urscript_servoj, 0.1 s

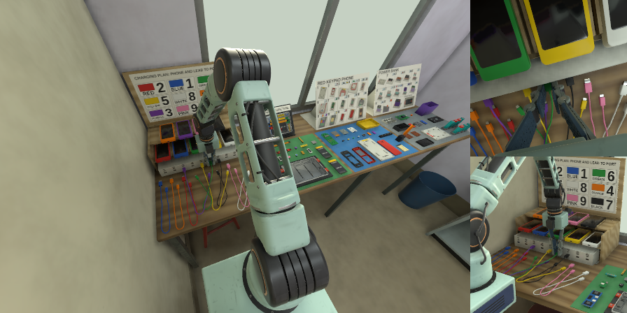R joints 3 47 12 95 -16 35 17, 580 46 44, 8 -1 -100, 0 -100 1, 15. Torso joints 373. Base. Camera -5 109 708, 64 -22 -74, -32 -95 0
servoj([0.0605, 0.8123, 0.2062, 1.6602, -0.2814, 0.6159, 0.3022])
rq_move(228)
set_torso([0.373])
set_base([0.000, 0.000, 0.0000])

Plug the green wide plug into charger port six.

rq_move(199)
